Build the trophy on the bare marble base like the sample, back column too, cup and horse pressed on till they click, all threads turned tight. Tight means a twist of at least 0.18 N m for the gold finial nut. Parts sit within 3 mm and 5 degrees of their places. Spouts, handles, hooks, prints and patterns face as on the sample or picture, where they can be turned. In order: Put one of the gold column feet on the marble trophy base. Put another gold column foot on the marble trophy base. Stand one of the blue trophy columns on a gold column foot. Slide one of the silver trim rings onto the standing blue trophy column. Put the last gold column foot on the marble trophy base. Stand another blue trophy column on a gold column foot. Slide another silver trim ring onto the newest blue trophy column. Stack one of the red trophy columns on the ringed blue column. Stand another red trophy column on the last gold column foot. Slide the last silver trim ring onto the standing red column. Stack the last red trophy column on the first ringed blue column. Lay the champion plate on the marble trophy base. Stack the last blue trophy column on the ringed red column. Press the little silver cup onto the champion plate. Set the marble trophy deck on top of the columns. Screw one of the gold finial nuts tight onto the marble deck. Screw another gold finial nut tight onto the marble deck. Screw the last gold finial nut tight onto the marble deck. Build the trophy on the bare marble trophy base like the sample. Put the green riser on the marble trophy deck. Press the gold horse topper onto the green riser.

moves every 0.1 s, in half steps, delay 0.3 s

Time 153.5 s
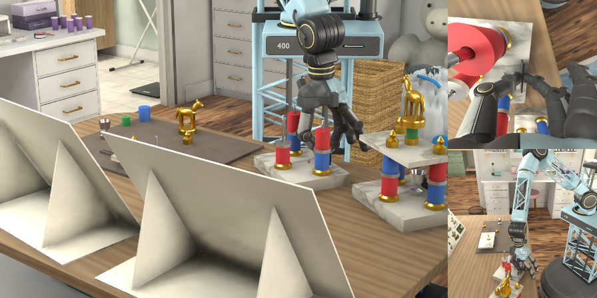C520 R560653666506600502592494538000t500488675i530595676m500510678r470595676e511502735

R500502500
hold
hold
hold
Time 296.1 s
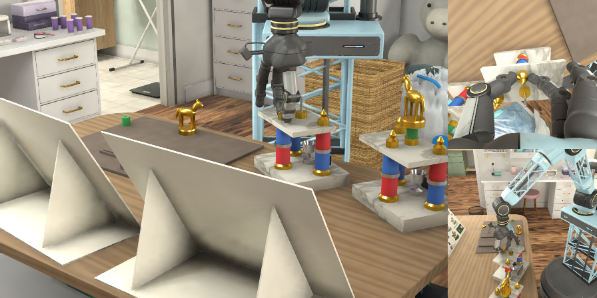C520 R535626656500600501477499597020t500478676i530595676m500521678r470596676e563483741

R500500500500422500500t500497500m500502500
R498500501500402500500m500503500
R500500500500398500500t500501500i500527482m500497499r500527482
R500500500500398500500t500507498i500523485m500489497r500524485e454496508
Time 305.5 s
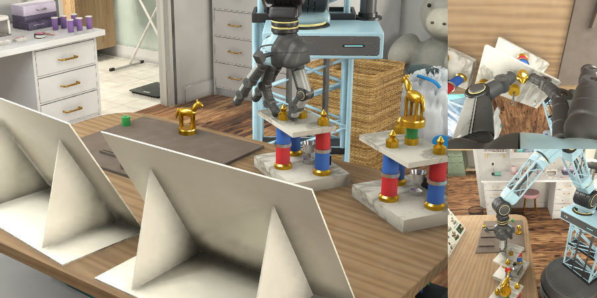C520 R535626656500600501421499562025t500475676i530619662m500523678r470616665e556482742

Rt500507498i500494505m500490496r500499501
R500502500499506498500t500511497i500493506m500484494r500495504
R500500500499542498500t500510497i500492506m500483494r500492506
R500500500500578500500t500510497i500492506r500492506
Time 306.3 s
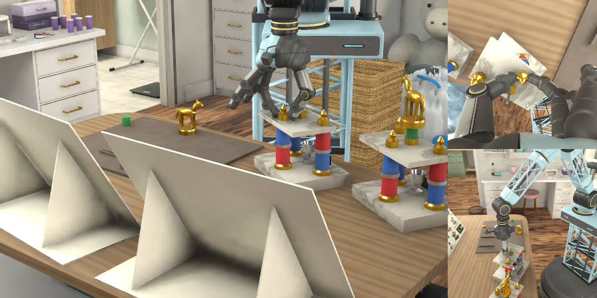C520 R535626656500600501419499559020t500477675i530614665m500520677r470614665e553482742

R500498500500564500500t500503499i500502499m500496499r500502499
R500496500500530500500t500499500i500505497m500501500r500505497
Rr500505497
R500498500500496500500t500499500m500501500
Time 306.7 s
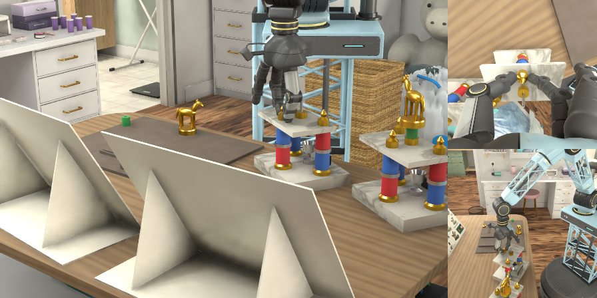C520 R535626656500600501470499595020t500477675i530606670m500520677r470606670e562483741

R500500500500460500500t500499500e477496504
R500500500501422502500t500498500m500501500
R497500500500400500500
R500500500500398500500t500501500i500514489m500501500r500513489
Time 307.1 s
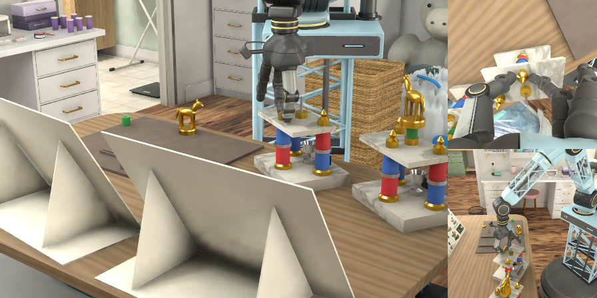C520 R535626656500600501482499598024t500475675i530611668m500522678r470611668e564483741

R500500500500398500500t500504500
R501500502500404500500
R500502500500436500500t500504500
R498502501500470500500t500499500
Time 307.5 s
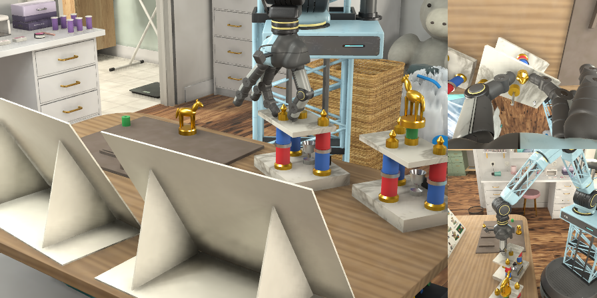C520 R535626656500600501427499569026t500474675i530614665m500523678r470614665e556482742

Rt500503499i500498501m500494498r500498502
R498500501500506500500t500507498i500493506m500487496r500495504e493500501
R500500500500542500500t500511496i500493506m500483494r500493506
R500500500499578498500i500492506m500485495r500492506
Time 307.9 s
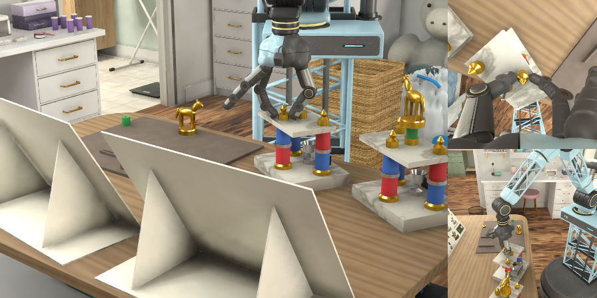C520 R535626656499600501403499526024t500477676i530624657m500524678r470625657e551482743

R501500502499598498500t500512496i500492506r500492506
R500498500500602500500i500492506m500485495r500492506
R500498500500602500500i500492505r500492505
R500498500500596500500t500508497i500495503m500489496r500495503
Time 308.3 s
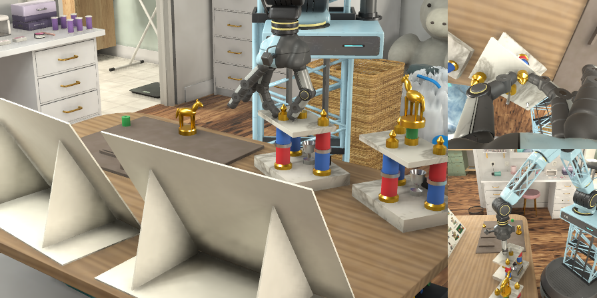C520 R535626656500600500419500559020t500478675i530616664m500520677r470617663e553482742

R500498500500564500500t500502499i500501499m500496499r500502499
R500496500500530500500t500499500i500506496m500500499r500506496
Rm500501500
R501498502500494500500t500499500i500503498
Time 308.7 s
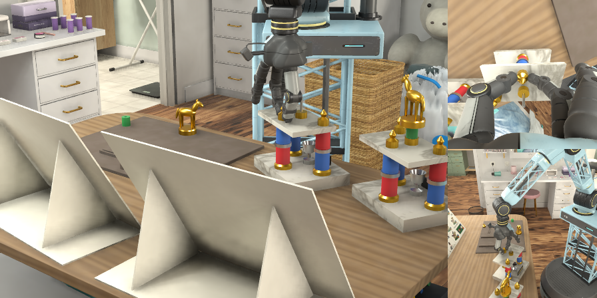C520 R535626656500600501476499597020t500478675i530607670m500521677r470608669e562483741

R500500500501458502500t500499500m500501500
R500500500500422500500t500498500
R498500501500402500500m500501500e453494510
R498500501500398500500t500501500i500512491m500502501r500510492
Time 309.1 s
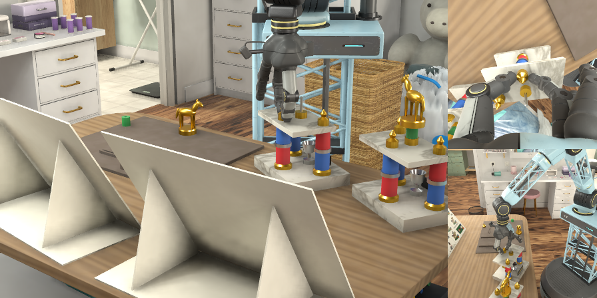C520 R535626656500600501479499598023t500476676i530613666m500522677r470614665e564483741

R500500500500398500500t500504500
R500500500500406500500
R498500501500436500500t500504500
R498502501500470500500t500502499m500495498r500501500
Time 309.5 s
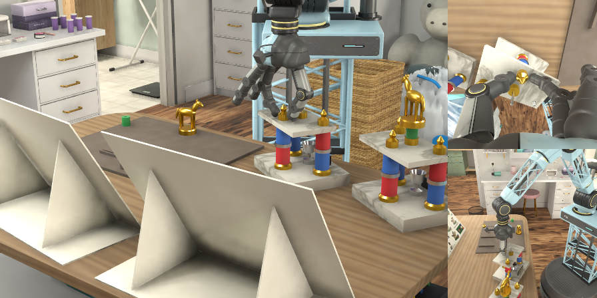C520 R535626656500600501421499561026t500475676i530620661m500524678r470619661e556482742

Rt500506497i500497503m500488496r500497503
Rt500510496i500493506m500483494r500493506
Rt500510496i500491508r500493506
Rt500511496i500492506m500485495r500492506
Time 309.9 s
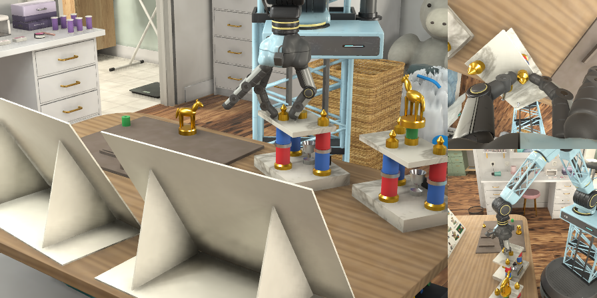C520 R535626655499600501404499527024t500477676i530624657m500524678r470625657e551482743

Rt500509497i500491506m500488496r500492506
Rt500505498i500494505m500493498r500492506
Rt500504499m500495499r500492505
Rr500492505
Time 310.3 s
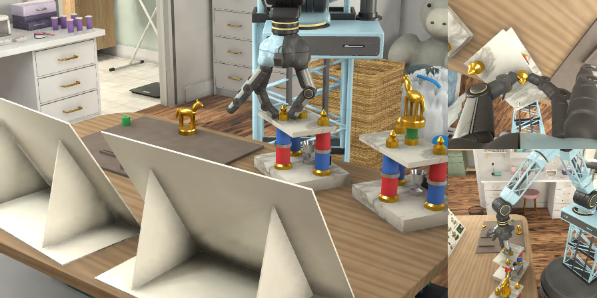C520 R535626656500600501404499527020t500478675i530613667m500521677r470616664e551482743

R500500500500506500500i500500499r500493504
R500500500500540500500i500498501r500493504
R500500500500578500500i500496502
R500500500499598498500t500506498i500494503m500494498r500495502
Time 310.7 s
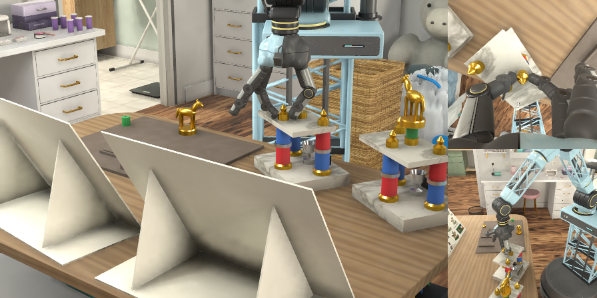C520 R535626656500600501404499527021t500477675i530608670m500522677r470606671e551482743

R500500500499602498500t500507498i500494503m500492497r500496502
R500500500500602500500t500508498i500494503m500490497r500496502e536504492
R500500500500594500500t500506498m500492497r500498501
R500498500500564500500t500502499i500501500m500497499r500501500
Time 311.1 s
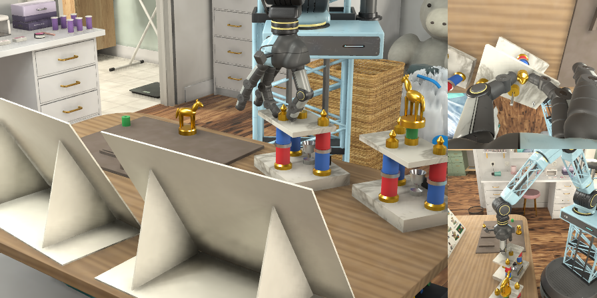C520 R535626656500600500432500573021t500477675i530603672m500522677r470599674e556482742

R501496502500530500500t500499500i500503498m500501500r500502499
Rt500499500i500503498
R500498500500494500500t500499500m500501500
R500498500500460500500t500499500m500501500
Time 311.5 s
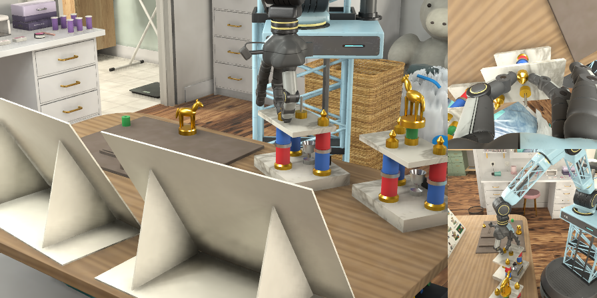C520 R535626656500600500482500598022t500477676i530600674m500522677r470598675e563483741

R500500500500422500500t500498500m500502500
R498500501500402500500
R498500501500398500500t500502500i500522484m500499500r500526482
R500500500500398500500t500505500m500496501
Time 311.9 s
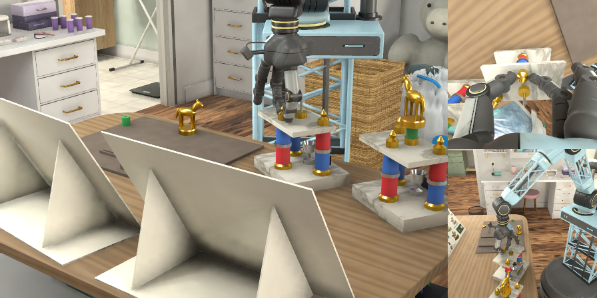C520 R535626656500600501465500594025t500475676i530602672m500524678r470599675e562483741

R500500500500404500500
R500502500500436500500t500500501i500507495m500496500
R500502500500470500500t500502499i500502499m500496498r500502499
Rt500507497i500496504m500490496r500495504
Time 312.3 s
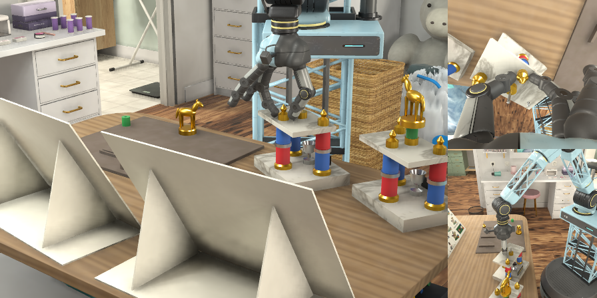C520 R535626656500600501416500554024t500476676i530618662m500523678r470618663e554482743

R500502500500506500500t500512495i500493506m500484493r500493506e494502500
R500502500500540500500t500508497i500493506m500488496r500493506
R500500500500578500500t500506498i500492506m500490497r500492506
R500500500500598500500t500507498i500492506m500489497r500492506
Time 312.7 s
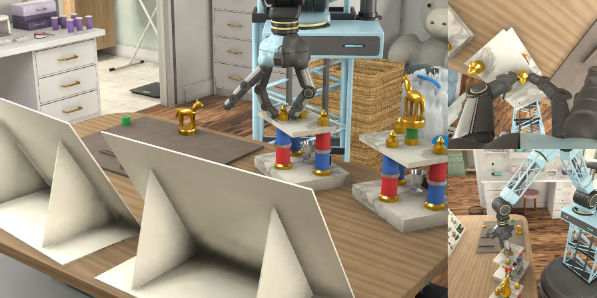C520 R535626655500600501404500527021t500477676i530623659m500522678r470622659e551482743

R500500500500602500500t500509497i500492506m500487495r500492506
R500500500500602500500t500510497i500492505m500485495r500492505
R500500500500596500500t500508497i500495503m500488496r500495503
R500498500500564500500t500503499i500501499m500496499r500501499
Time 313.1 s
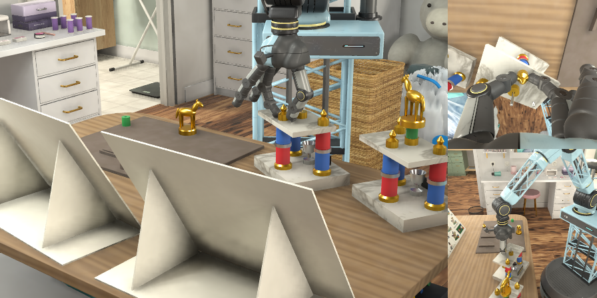C520 R535626655500600501432499573020t500478676i530613666m500521678r470612667e556482742

R500496500500530500500t500499500i500506496m500501500r500506496
hold
R500498500500494500500t500499500i500503498m500501500r500503498
R500498500500460500500t500499500m500501500
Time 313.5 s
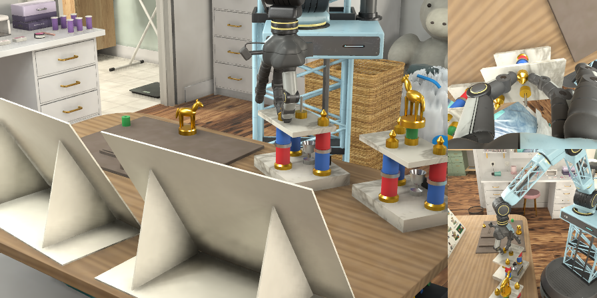C520 R535626656500600501481499598021t500477676i530609669m500522678r470608669e563483741

R498500501500422500500t500497500m500502500e463492509
R498500501500402500500m500502500
R498500501500398500500t500502500i500512490m500501500r500513490
R502500499500398500500t500505500
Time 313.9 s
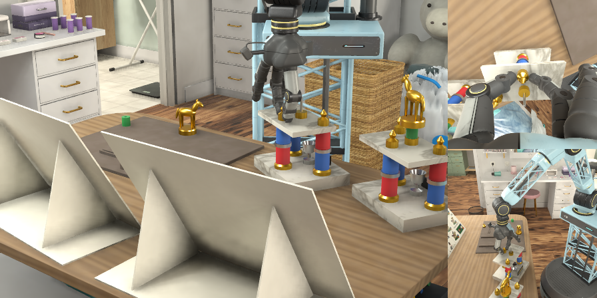C520 R535626655500600501465499594025t500476676i530613666m500524678r470612667e563483741

R501500502500404500500
R498502501500436500500t500501500i500504497m500499500
R498502501500470500500t500503498i500499501m500493498r500499500
Rt500508497i500493506m500486496r500495504
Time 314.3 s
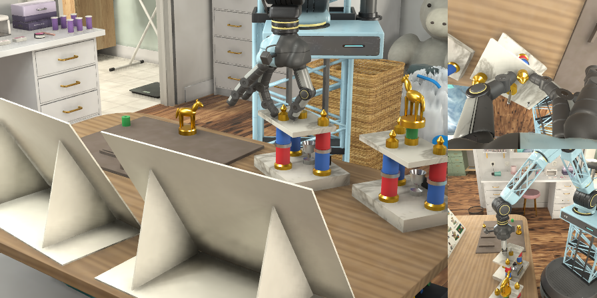C520 R535626655500600501411499546025t500477676i530622658m500525678r470623658e554482742

R500502500500506500500t500511496m500483494r500493506
R500500500500542500500i500492506m500485495r500492506
R500500500500578500500t500511496i500492506m500485495r500492506e524500497
R500500500500598500500i500492506r500492506
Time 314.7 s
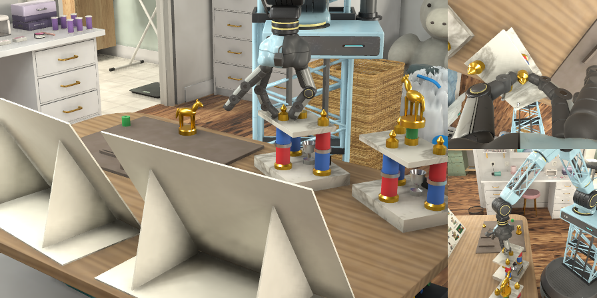C520 R535626655500600501403499526021t500478675i530622659m500522677r470622659e551482743

R500500500499602498500i500492505r500492505
R500500500500602500500i500492505r500492505
R500498500500596500500t500508497i500495503m500489496r500495503
R500498500500564500500t500503499i500502499m500496499r500502499
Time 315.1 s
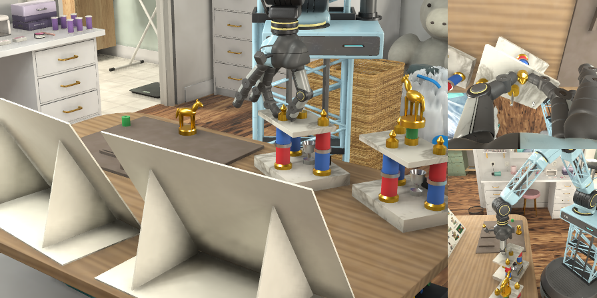C520 R535626655500600501432499573019t500478675i530612667m500521677r470612667e555482742

R501496502500530500500t500499500i500505497m500501500r500506497
Rr500505497
R500498500500494500500t500499500m500501500
R500498500500458500500
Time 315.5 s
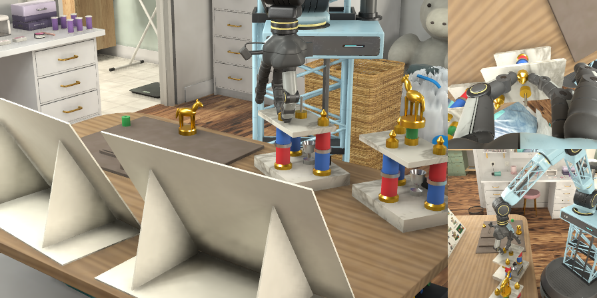C520 R535626656500600501482499598021t500477675i530608670m500521678r470608670e563483741

R500500500500422500500t500498500m500502500
R498500501500402500500
R500500500500398500500t500501500i500514489m500499500r500513489e454494508
R500500500500398500500t500505500m500496500
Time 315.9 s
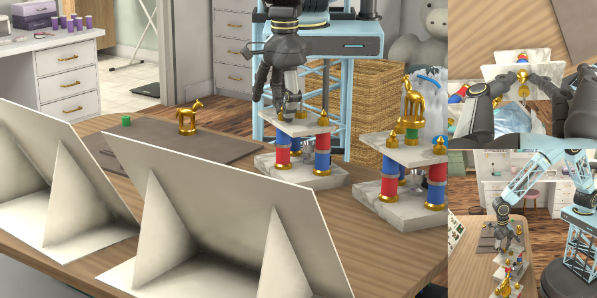C520 R535626656500600501472499596024t500476676i530611668m500523678r470611668e562483741

R500500500500406500500r500511491
R500502500500436500500t500499500m500500501
R498504501500470500500t500503499i500500501m500494498r500500501
Rt500507497i500494505m500487495r500493506
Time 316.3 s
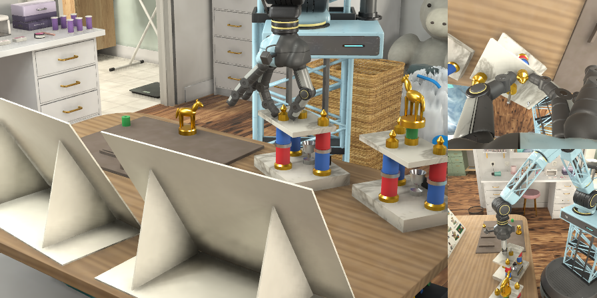C520 R535626655500600501411499546023t500476676i530622659m500523678r470622659e554482742

R500502500499506498500t500512496i500493506m500482493
R501500502499542498500i500490508m500484494r500490508
R501500502500578500500i500494505m500484494r500494505
R500500500500598500500i500496503r500496503
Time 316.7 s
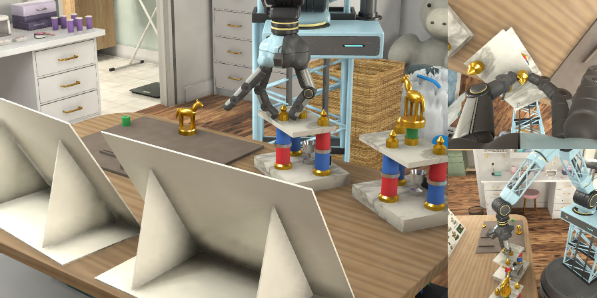C520 R535626655500600501404500527021t500477676i530620661m500521677r470620662e551482743

R500500500500602500500i500498502r500498501
R500500500500602500500i500498501r500498501e537506494
R500500500500596500500t500508497m500488496
R500498500500564500500t500503499i500501499m500496499r500501499
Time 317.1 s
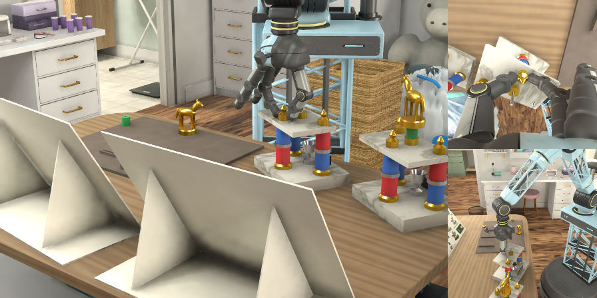C520 R535626656500600500432500573020t500478675i530610669m500521677r470610669e556482742

R500496500500530500500t500499500i500505497m500501500
Rr500501500
Rt500499500r500499501
Rt500499500m500501500r500500501
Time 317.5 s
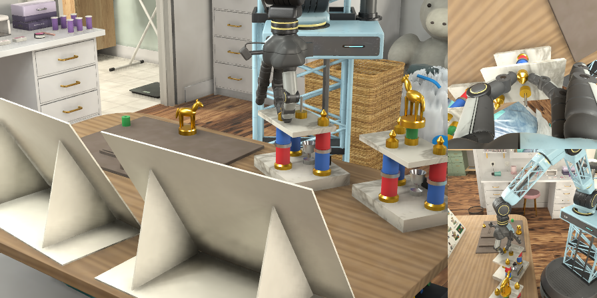C520 R535626656500600500482500598021t500477676i530605672m500521678r470609669e563483741

Rt500498500m500502500r500501500
Rt500498500
Rt500498500i500503498r500502498
Rt500498500i500507495r500509494
Ri500510492m500501500r500511491
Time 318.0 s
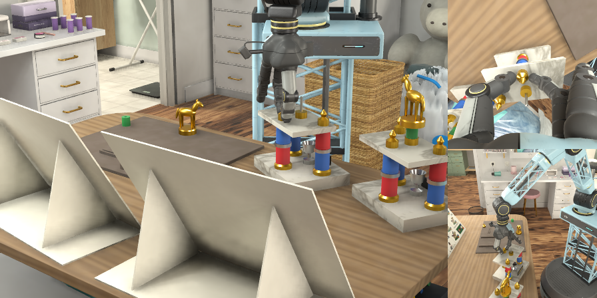C520 R535626656500600500483500599026t500475676i530609670m500524678r470609669e563483741

R500500500500494500500i500510492r500511491
R500500500501460502500i500509492r500508494
R500500500501422502500i500509492
R498500501500402500500i500505496r500502498
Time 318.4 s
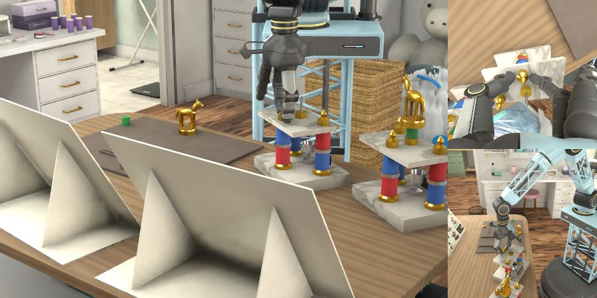C520 R535626656500600500483500598029t500473676i530615665m500525678r470618663e563483741

R498500501500398500500t500502500i500506495m500499500r500501499
R500500503500398500500t500505500m500496500
R501500502500406500500e456496507
R500502500500436500500t500505500m500496500
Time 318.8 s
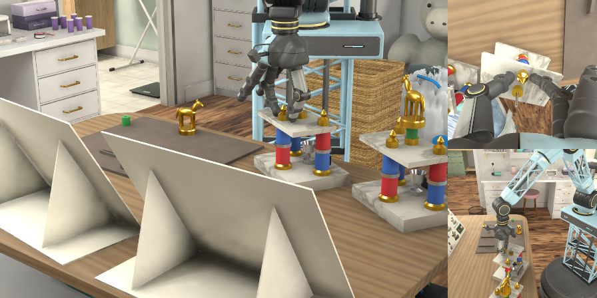C520 R535626656500600501441499581029t500473676i530620661m500525678r470624658e559482742

R499502498500470500500t500502500m500501500
Rt500505498i500499500m500493498r500498502
R500502503502506499500t500510496i500496503m500485494r500493506
R498502501502542499500t500513495i500492506m500478491r500493506
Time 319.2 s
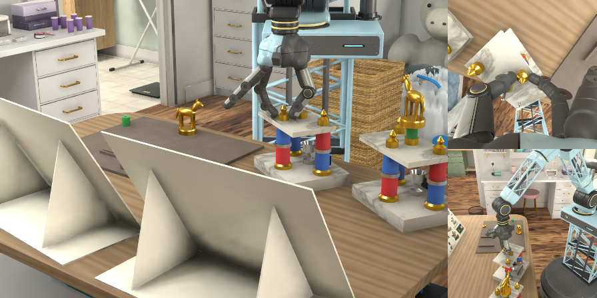C520 R535626656499600501404499528022t500476676i530624658m500522678r470625657e551482743

R500500500500578500500t500513495i500493505r500492506
R500500500498598501500t500514495i500495503r500492506
R500500500500602500500i500498501r500492506
R500500500500602500500i500501499r500492505
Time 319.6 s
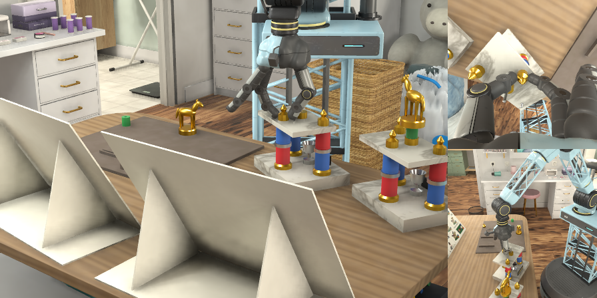C520 R535626656500600501410500544019t500478675i530613666m500520677r470619662e551482742

R500500500500596500500t500510497i500503498m500485495r500495503
R501498502500566500500t500503499i500503498m500495499r500501499
R500496500500530500500t500499500i500503498m500501500r500506496
R500496500501508502500
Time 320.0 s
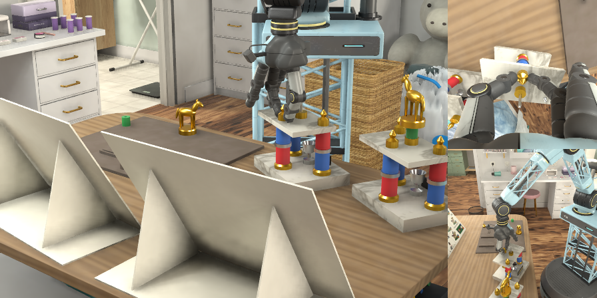C520 R535627656500600501462499593019t500478675i530604673m500520677r470609669e560483741

R500498500501494502500t500499500r500503498
R500500500500458500500m500500499
R498500501500422500500t500497500i500504497m500502500r500501499e460492509
R498500501500402500500m500502500
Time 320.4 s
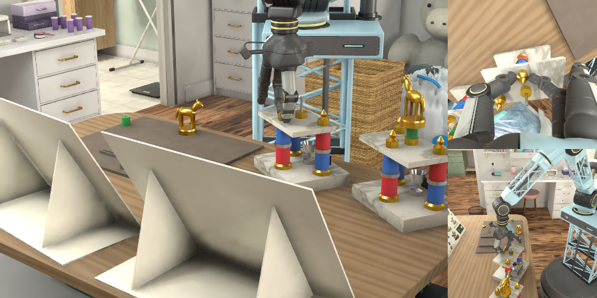C520 R535626656500600501483499599023t500476676i530604673m500522678r470613666e564483741

R500500500500398500500t500499500i500520485m500500501r500511491
R501500502500398500500i500522483m500497501
R500500500500404500500i500519485
R498502501499436498500m500495500
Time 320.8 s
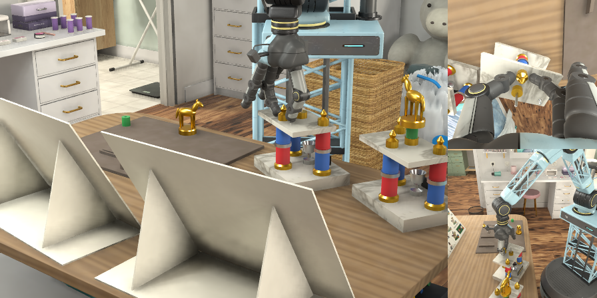C520 R535626656500600501434499575027t500474676i530603674m500524677r470614665e558482742

R500504500499470498500t500503499m500495498r500501500
Rt500508497i500502498m500488495r500496504
R503502500500506500500t500513495i500497502m500481492r500493506
R502500499502542499500t500513496i500494505m500479492r500493506
